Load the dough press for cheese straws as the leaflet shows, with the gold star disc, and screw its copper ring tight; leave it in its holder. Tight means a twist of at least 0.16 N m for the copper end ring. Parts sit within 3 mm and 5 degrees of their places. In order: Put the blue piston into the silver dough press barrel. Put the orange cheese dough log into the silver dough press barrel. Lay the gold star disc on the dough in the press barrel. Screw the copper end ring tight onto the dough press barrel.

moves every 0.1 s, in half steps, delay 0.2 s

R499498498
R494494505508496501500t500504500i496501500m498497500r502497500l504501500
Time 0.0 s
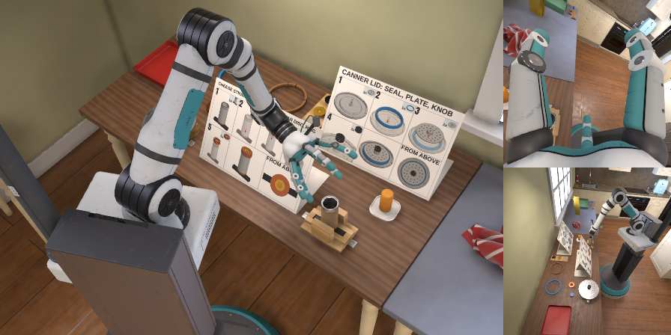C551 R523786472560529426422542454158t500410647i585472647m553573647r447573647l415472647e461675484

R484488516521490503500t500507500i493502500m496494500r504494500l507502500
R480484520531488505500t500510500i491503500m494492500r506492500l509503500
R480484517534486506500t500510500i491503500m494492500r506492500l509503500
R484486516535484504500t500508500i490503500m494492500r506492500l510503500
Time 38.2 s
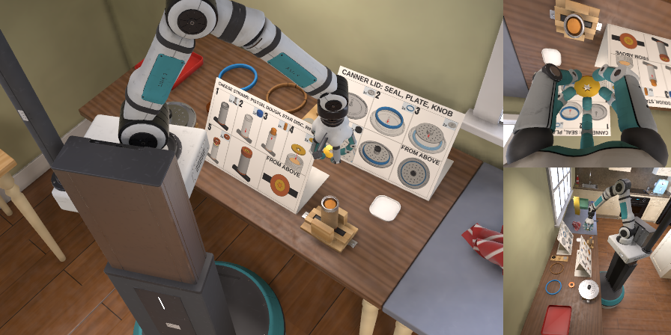C551 R529793497501599511483490598041t500472646i526492646m517523646r483523646l473491646e456657485

R493564448487490500500
R493554467492492499500
R497530484
R498510494
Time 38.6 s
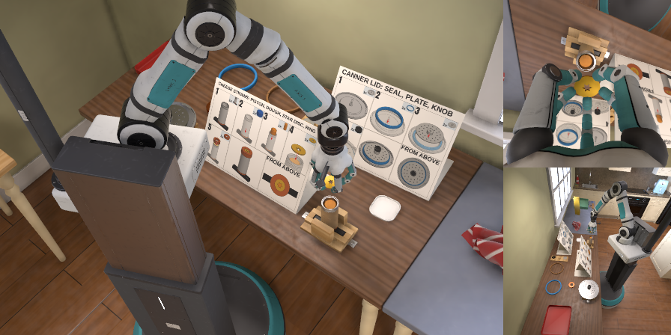C551 R527807483500600502475498597041t500472646i526492646m517523646r483523646l473491646e465663482

hold
hold
hold
R498498501
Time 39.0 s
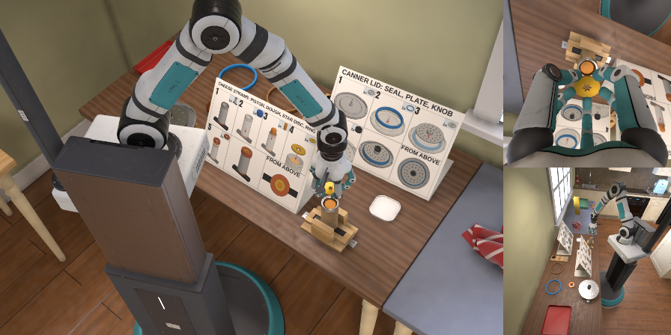C551 R527810481500600500474500597041t500472646i526492646m517523646r483523646l473491646e467665482

hold
R498498504
hold
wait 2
R499514498
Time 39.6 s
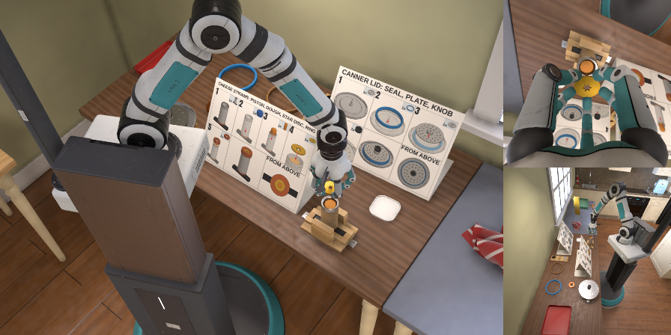C551 R527810482500600500474500597041t500472646i526492646m517523646r483523646l473491646e467665482

R497532500
R498544501
R498546501
R497544500i497502499m499497499
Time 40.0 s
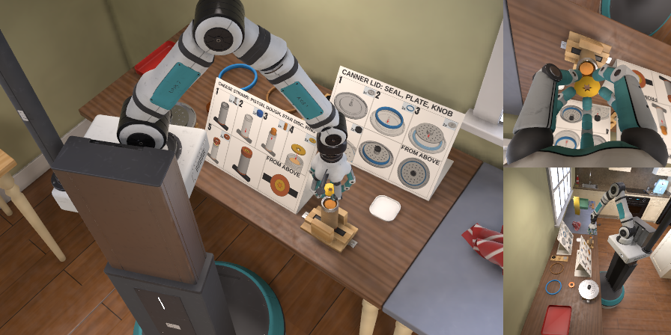C551 R527813482500600500474500597041t500473646i526492646m517523646r483523646l473491646e469666482

R497538500
R497532500
R497524500
R498512501
